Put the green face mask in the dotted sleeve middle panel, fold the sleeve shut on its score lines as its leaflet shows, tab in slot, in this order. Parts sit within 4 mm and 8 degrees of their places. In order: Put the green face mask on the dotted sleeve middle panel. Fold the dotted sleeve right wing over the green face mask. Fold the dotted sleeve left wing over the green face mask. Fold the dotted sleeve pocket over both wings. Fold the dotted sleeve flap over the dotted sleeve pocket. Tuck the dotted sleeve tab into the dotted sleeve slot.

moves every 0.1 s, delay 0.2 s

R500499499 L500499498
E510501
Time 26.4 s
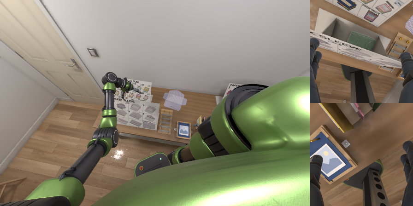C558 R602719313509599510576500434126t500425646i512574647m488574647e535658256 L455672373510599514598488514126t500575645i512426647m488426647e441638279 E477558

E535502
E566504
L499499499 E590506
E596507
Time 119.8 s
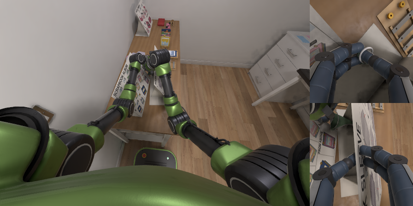C560 R501627393522578558597474498000t500492644i512505645m488509646e532632297 L484659435505591541576470557000t500505642i512495645m488496644e456628317 E506560

L500497500
L499495500
L498494501500499500500
L497493501
hold
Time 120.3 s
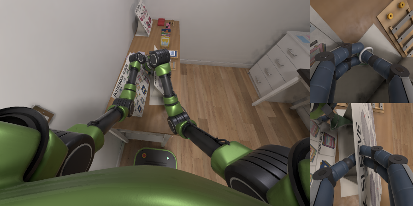C560 R501627393522578558597474498000t500492644i512505645m488509646e532632297 L484658435504591541576470558000t500505642i512495645m488496644e456628318 E506560

hold
hold
hold
hold
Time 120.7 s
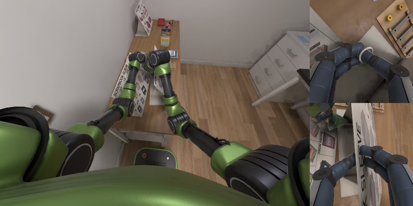C560 R501627393522578558597474498000t500492644i512505645m488509646e532632297 L483657435504591541576470558000t500505642i512496645m488496644e455627318 E506560

hold
L501499499
hold
L500497499
L499496500500499500500
L498494501
L498494501500499499500
L498495500
hold
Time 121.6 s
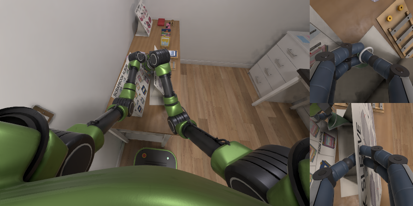C560 R501627393522578558597474498000t500492644i512505645m488509646e532632297 L483656435504591541575470559000t500505642i512496645m488496644e455627318 E506560

hold
hold
L500497500
L499496500
L498494501499499500500
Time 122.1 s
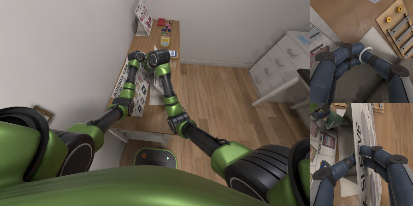C560 R501627393522578558597474498000t500492644i512505645m488509646e532632297 L482655436505591541575470559000t500505642i512496645m488496644e455627318 E506560

L498494501
hold
hold
hold
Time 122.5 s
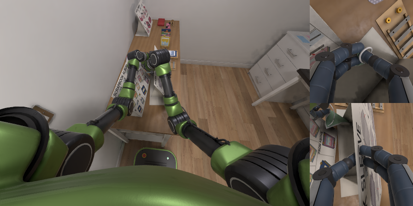C560 R501627393522578558597474498000t500492644i512505645m488509646e532632297 L482654436505591540574470560000t500505642i512496645m488496644e455626319 E506560

hold
hold
hold
hold
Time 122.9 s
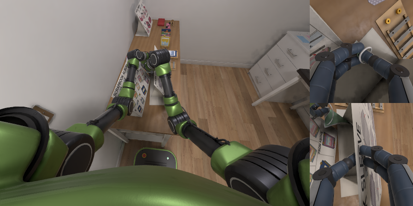C560 R501627393522578558597474498000t500492644i512505645m488509646e532632297 L482653436505592540574470560000t500505642i512496645m488496644e455626319 E506560

L498496501
L496493502499499500500
L495491503
L495491503498498500500
L496492503
hold
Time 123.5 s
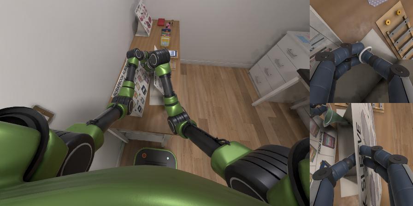C560 R501627393522578558597474498000t500492644i512505645m488509646e532632297 L481652437504592539574471561000t500505642i512496645m488496644e454625320 E506560

hold
hold
hold
L499496501499500500500
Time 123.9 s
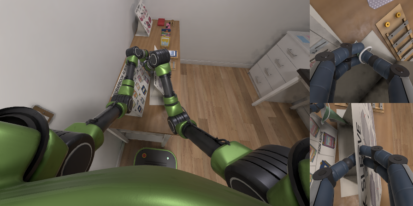C560 R501627393522578558597474498000t500492644i512505645m488509646e532632297 L479650437504592538573471562000t500505642i512496645m488496644e454624322 E506560

L497493502
L495491503498499500500
L494490503
hold
hold
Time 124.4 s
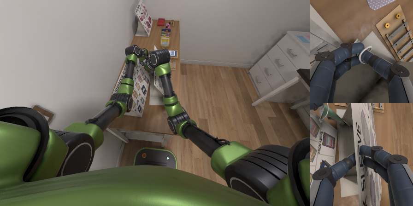C560 R501627393522578558597474498000t500492644i512505645m488509646e532632297 L478649438504593537573472563000t500505642i512496645m488496644e454623323 E506560

hold
L500498500
hold
hold
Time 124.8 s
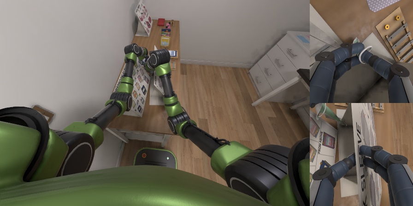C560 R501627393522578558597474498000t500492644i512505645m488509646e532632297 L477648439504593536572472563000t500505642i512496645m488496644e454621324 E506560

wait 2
L499496500499499500500
L497493502
L495490503
L495490503
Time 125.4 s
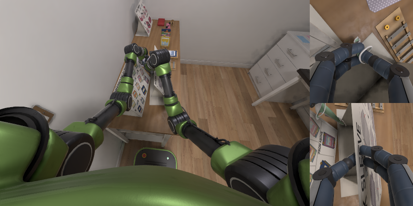C560 R501627393522578558597474498000t500492644i512505645m488509646e532632297 L477648439504593536572473563000t500505642i512496645m488496644e454621324 E506560

L496492502
hold
hold
hold
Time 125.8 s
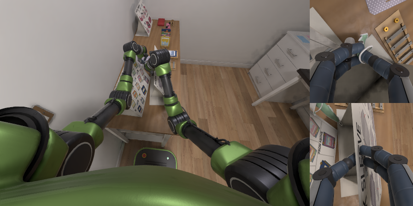C560 R501627393522578558597474498000t500492644i512505645m488509646e532632297 L476645440504593536572473564000t500505642i512496645m488496644e453619325 E506560

hold
hold
L502500499
L503500499
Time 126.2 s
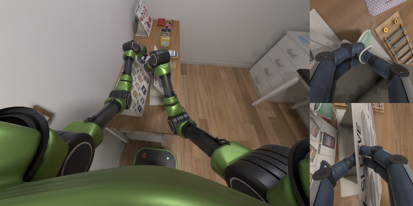C560 R501628393522578558597474498000t500492644i512505645m488509646e532632297 L475644440504593536572473564000t500505642i512496645m488496644e453619326 E506560

hold
L502500500
hold
hold
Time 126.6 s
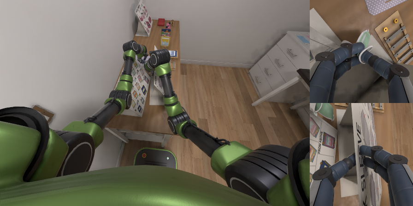C560 R501627393522578558597474498000t500492644i512505645m488509646e532632297 L476644440504593536572473564000t500504642i512496645m488496644e453619326 E506560

hold
hold
hold
hold
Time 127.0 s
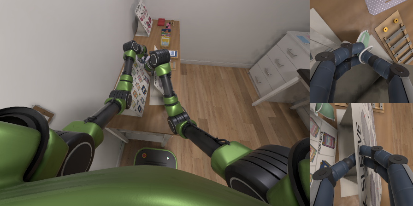C560 R501627393522578558597474498000t500492644i512505645m488509646e532632297 L476645440504593536572473564000t500504642i512496645m488496644e453619326 E506560

hold
hold
hold
hold
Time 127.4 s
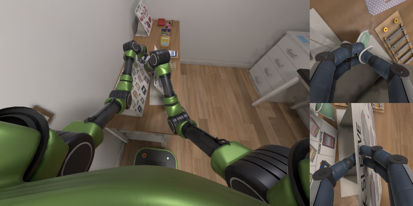C560 R501627393522578558597474498000t500492644i512505645m488509646e532632297 L476645440504593536572473564000t500504642i512496645m488496644e453619326 E506560

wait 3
R503506499 L502498501
R502503499 L502496502501500500500
R501500499 L503494503
R501498499 L503493504
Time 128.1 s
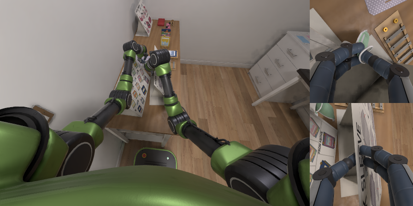C560 R501627393522578558597474498000t500492644i512505645m488509646e532632297 L476644440504593536572473564000t500504642i512496645m488496644e453619326 E506560

R502497498499502501500 L503492504501500500500
R503497497500504501500 L503492503502500500500
R504497497500505501500 L503492502
R503497496500505500500 L503492502
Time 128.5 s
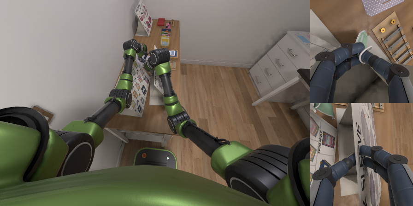C560 R501627392523579557596474498000t500492644i512505645m488509646e531631297 L476643441504593536572472564000t500504642i512496645m488496644e453618326 E506560

R504498496500505500500 L503492503502500500500
R504498497500506500500 L503493503
R504498497501506501500 L503493503
R504499497500506501500 L503493503501500499500
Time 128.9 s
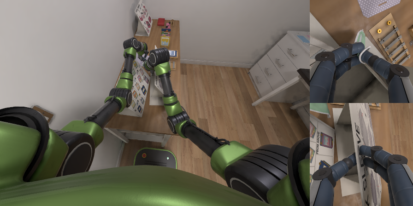C560 R502626391526579555596474493000t500492644i512505645m488509646e531631297 L477640442504592538572471563000t500504642i512496645m488496644e454617327 E506560

R504499496500506501500 L503492503502500499500
R504499496500506500500 L503493503
L502494502
hold
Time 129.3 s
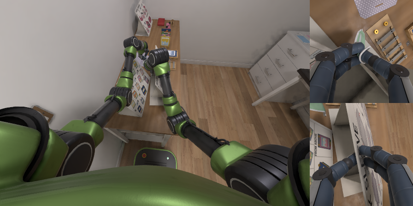C560 R503626391529579554596474487000t500492644i512504645m488509646e531632297 L478638444504592539572470563000t500504642i512496645m488496644e454615328 E506560

hold
hold
hold
hold
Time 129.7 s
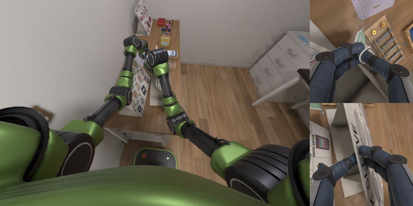C560 R503626390531579553595474484000t500492644i512504645m488510647e530632296 L478637445505591540572469563000t500504642i512496645m488496644e454615328 E506560

hold
L500498498
Ri500487493m500479489
hold
L501499498
hold
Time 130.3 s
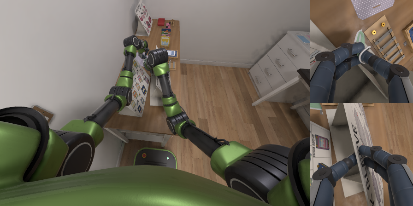C560 R503626390531579553595474484000t500492644i512504645m488510647e530632296 L478637445505591540572469563000t500504642i512496645m488496644e454615328 E506560

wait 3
R499500500500496501500
R496500500500491501500
R495501501500488501500
R494500501500488501500
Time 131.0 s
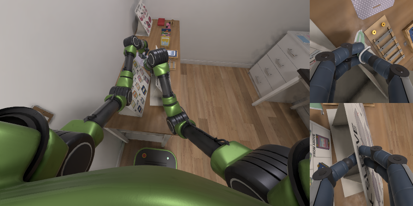C560 R503626390530579553595474486000t500492644i512504645m488510647e530632296 L478637445505591540572469563000t500504642i512496645m488496644e454615328 E506560

R496500500500491500500
hold
hold
hold
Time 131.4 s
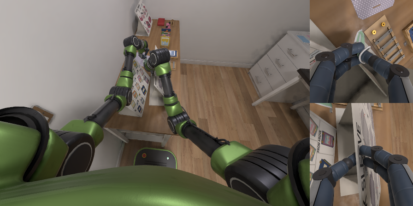C560 R501627391523579556596474497000t500492644i512505645m488508646e531632297 L478637445505591540572469563000t500504642i512496645m488496644e454615328 E506560

hold
hold
hold
R501498498
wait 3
Rt500516492i500489495m500486494
Rt500506497i500496498m500495498
Rt500499500i500501500m500501500
Rt500498500i500502500m500502500
Rt500497500i500503500m500503500
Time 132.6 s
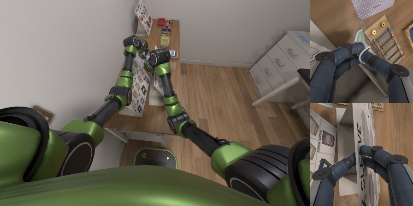C560 R501627391523579557596474498000t500491645i512506645m488509646e531632297 L478637445505591540572469563000t500504642i512496645m488496644e454615328 E506560

Rt500497500i500504500m500504500
Rt500487500i500514501m500512500
Rt500480500i500519501m500516501
Rt500481500
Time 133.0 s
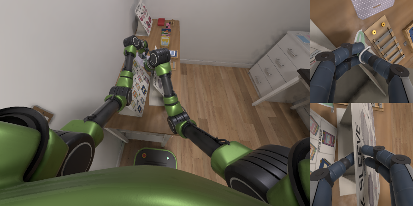C560 R501627391522579557596474499007t500486645i512509645m488512646e531632297 L478637445505591540572469563000t500504642i512496645m488496644e454615328 E506560

R501499499t500492500
Rm500504500
Rt500503500i500502500
hold
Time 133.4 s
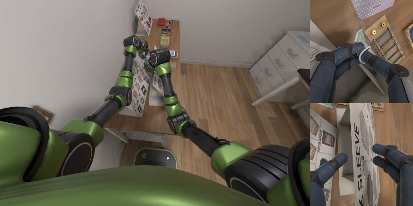C560 R501626391522579557596474498041t500468645i512526646m488527647e531632297 L478637445505591540572469563000t500504642i512496645m488496644e454615328 E506560

hold
R500498498
R499493494
R497488491
R495485488
R494483488
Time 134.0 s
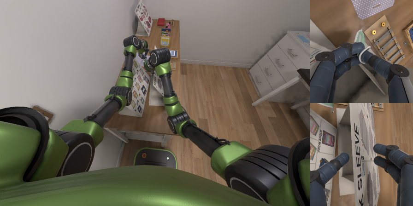C560 R501626391522579557596474499039t500471645i512528647m488528647e531632297 L478637445505591540572469563000t500504642i512496645m488496644e454615328 E506560

R494483487
R494482487
R495483487
R495484488
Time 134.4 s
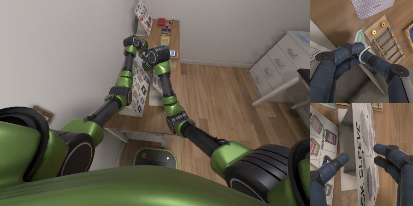C560 R499621387522579557597474499039t500471645i512528647m488528647e530631297 L478637445505591540572469563000t500504642i512496645m488496644e454615328 E506560

R497488491
hold
hold
hold
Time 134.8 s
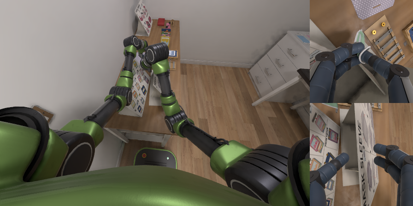C560 R497616384522579557596474499039t500471645i512528647m488528647e528630298 L478637445505591540572469563000t500504642i512496645m488496644e454615328 E506560

hold
hold
R500495498e501495501 L500494498e500493502
R500488499e501488501 L500487498e500486502
R501478499e501479501 L500478499e500477502
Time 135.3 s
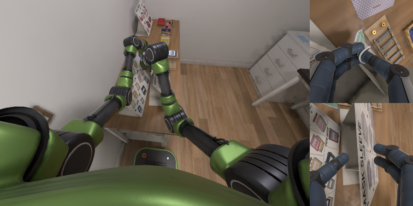C560 R497616383522579557596474499039t500471645i512528647m488528647e527629298 L478637445505591540572469563000t500504642i512496645m488496644e454615328 E506560

R501470499e500472503 L501470498e500471503
R501466498e500469503 L501466498e501468503
R501467498e500469503 L501466498e501468503
R501469498e500470502 L501468499e500468503
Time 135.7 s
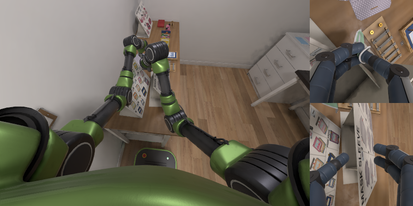C560 R494617381522579557596474499039t500471645i512528647m488528647e524632295 L475638442505591540571469563000t500504642i512496645m488496644e451618325 E506560

R501471499e501472501 L501470499e500469502
R501472499e501472501 L501472499e500470502
R501473499e501473500 L500473498e500470501
R500477499e502474498 L500476498e500471501
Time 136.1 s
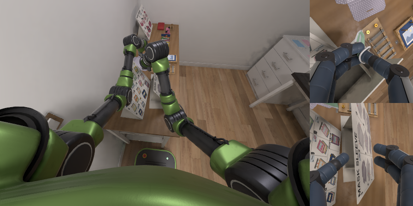C560 R498613383522579557596474498039t500471645i512528647m488528647e528628298 L480634444505591540572469562000t500504642i512496645m488496644e455614328 E506560

R500484499e502481498 L500483498e500478500
hold
L501497499
R501498499
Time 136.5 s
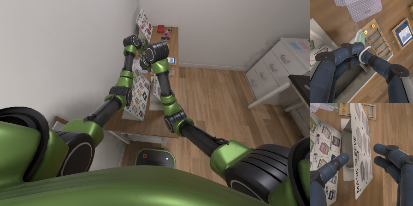C560 R497619380523579556596474497039t500471645i512528647m488528647e526633295 L479640442505591540572469562000t500504642i512496645m488496644e453619326 E506560

hold
hold
hold
hold
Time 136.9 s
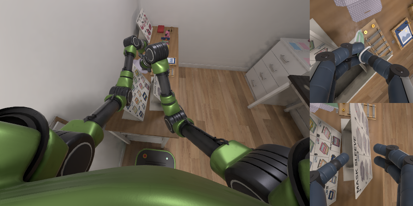C560 R497620381523579556596474497039t500471645i512528647m488528647e526634294 L479641442505591540572469562000t500504642i512496645m488496644e453619326 E506560

hold
hold
L498484495
L496468491
L494456487
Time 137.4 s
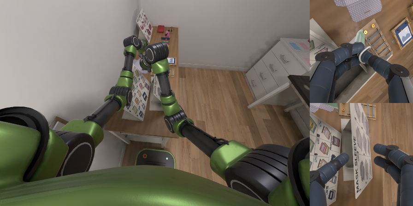C560 R497620380523579556596474497039t500471645i512528647m488528647e526633294 L479641442505591540572469562000t500504642i512496645m488496644e453619326 E506560

L494452486
L494451485
L493451483500501501500
L491452478501502501500
